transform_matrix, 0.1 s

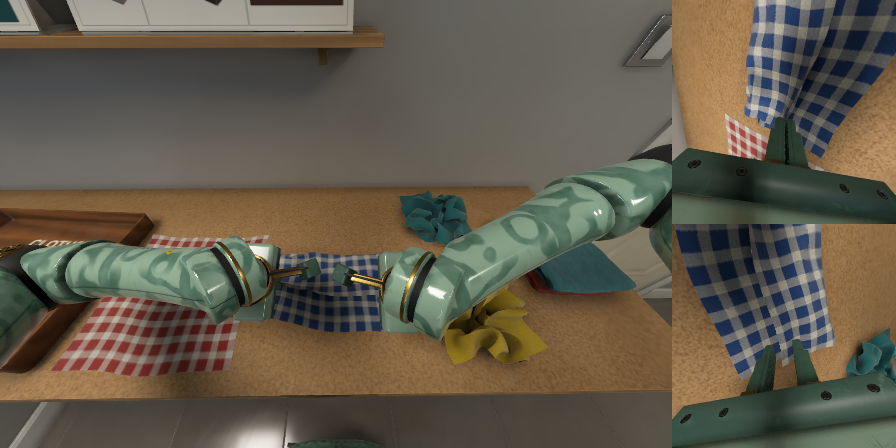R 403 -91 867, 46 1 -89, 89 -2 46, 24. L 421 121 867, 47 0 -88, -88 4 -47, 2. Base. Head 0 46. Camera 195 0 1265, 70 0 -72, 0 -100 0
right matrix: 0.014 0.886 0.463 0.403 1.000 -0.019 0.008 -0.091 0.016 0.462 -0.887 0.867; gripper: 0.024
left matrix: -0.036 -0.880 0.474 0.421 -0.999 0.043 0.003 0.121 -0.023 -0.473 -0.881 0.867; gripper: 0.002
base: 0.000 0.000 0.000
head: 0.001 0.799

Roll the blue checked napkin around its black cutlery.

right matrix: 0.006 0.917 0.399 0.407 1.000 -0.011 0.012 -0.089 0.015 0.399 -0.917 0.876; gripper: 0.028
left matrix: -0.038 -0.914 0.403 0.429 -0.999 0.043 0.003 0.121 -0.020 -0.402 -0.915 0.880; gripper: 0.003
